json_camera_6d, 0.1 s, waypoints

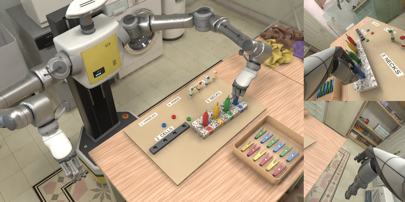R -271 215 953, 6 68 73, 57 58 -58, 104, tips 9 -10 133, 25 112 135, 7 113 135, -11 113 131. L 410 -28 1317, 6 68 73, 68 -57 47, 10, tips 16 -33 134, 16 -70 136, 7 -49 67, -11 -47 60. Base. Camera 1076, -6 -68 -73
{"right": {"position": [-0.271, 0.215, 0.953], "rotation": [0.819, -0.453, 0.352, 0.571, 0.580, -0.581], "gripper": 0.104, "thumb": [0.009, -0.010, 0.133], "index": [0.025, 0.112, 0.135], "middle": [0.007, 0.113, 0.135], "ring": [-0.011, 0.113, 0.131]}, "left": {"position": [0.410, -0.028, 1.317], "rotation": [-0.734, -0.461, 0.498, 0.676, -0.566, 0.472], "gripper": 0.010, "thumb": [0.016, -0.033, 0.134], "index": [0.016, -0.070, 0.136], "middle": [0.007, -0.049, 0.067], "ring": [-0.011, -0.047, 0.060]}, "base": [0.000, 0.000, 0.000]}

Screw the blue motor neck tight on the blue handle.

{"right": {"position": [-0.273, 0.215, 0.953], "rotation": [0.819, -0.455, 0.350, 0.571, 0.580, -0.581], "gripper": 0.104, "thumb": [0.009, -0.010, 0.133], "index": [0.025, 0.112, 0.135], "middle": [0.007, 0.113, 0.135], "ring": [-0.011, 0.113, 0.131]}, "left": {"position": [0.408, -0.029, 1.318], "rotation": [-0.423, -0.650, 0.632, 0.904, -0.349, 0.246], "gripper": 0.000, "thumb": [0.016, -0.044, 0.130], "index": [0.019, -0.054, 0.131], "middle": [0.007, -0.049, 0.067], "ring": [-0.011, -0.046, 0.060]}, "base": [0.000, 0.000, 0.001]}
